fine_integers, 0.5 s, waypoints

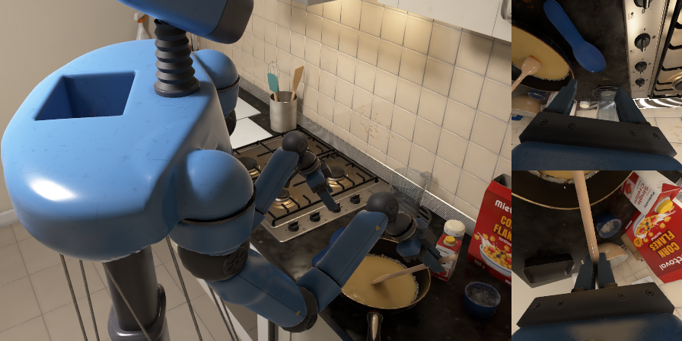R 617 55 189, 66 -17 -73, 50 82 27, 12. L 415 386 167, 49 -2 -87, 4 100 0, 70. Base. Camera 108 -810 1066, 6 84 -55, 100 -8 -2
61686,5455,18874,7669,22624,731,1195,41525,38600,16730,551,26233,-136,6989,0,0,0

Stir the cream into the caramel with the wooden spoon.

67707,5460,18874,7714,22642,751,17,41490,38564,16739,552,26232,-135,6989,8,-19,-4
